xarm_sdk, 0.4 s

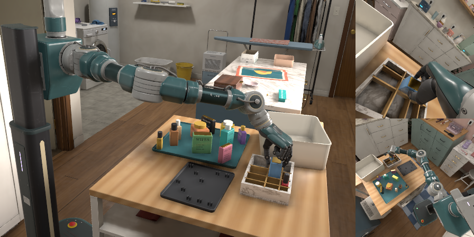R 265 -842 91, 0 -1 -100, 26 -96 1, 19, tips 14 23 124, 15 69 125, 6 45 63, -10 43 56, -22 42 51. Base. Camera -724 -1141 618, 76 54 -37, 59 -80 4
arm.set_servo_cartesian([265.4, -841.9, 91.2, 179.2, 0.0, 15.3])
arm.set_gripper_position(171)
arm.move_thumb(14.1, 23.1, 124.2)
arm.move_index(14.8, 69.4, 125.0)
arm.move_middle(6.2, 45.3, 62.5)
arm.move_ring(-9.9, 43.1, 55.7)
arm.move_little(-21.8, 41.7, 50.6)
base.move(0.0, 0.0, 0.0)

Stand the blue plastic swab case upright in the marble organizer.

arm.set_servo_cartesian([264.7, -841.5, 82.3, 179.2, 0.0, 15.3])
arm.set_gripper_position(37)
arm.move_thumb(15.3, 41.2, 120.0)
arm.move_index(17.4, 51.4, 120.1)
arm.move_middle(6.2, 44.6, 63.1)
arm.move_ring(-10.0, 43.4, 55.5)
arm.move_little(-21.0, 40.9, 51.3)
base.move(-0.1, 0.0, 0.0)
